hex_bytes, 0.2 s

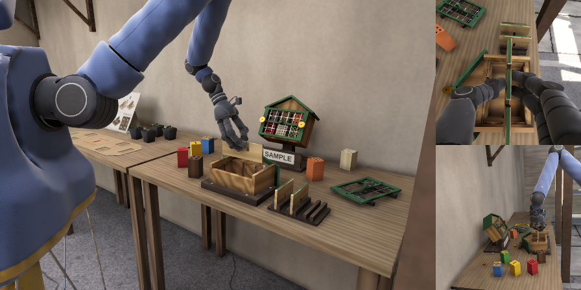R 85 300 1032, 42 82 -39, -65 -3 -76, 3, tips 0 -13 176, 15 12 178, -15 12 178. Base. Camera 480, 0 28 96, 100 1 0

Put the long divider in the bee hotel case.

7D77EB8497DF7E780EFFF800800800800800800800800800800800800
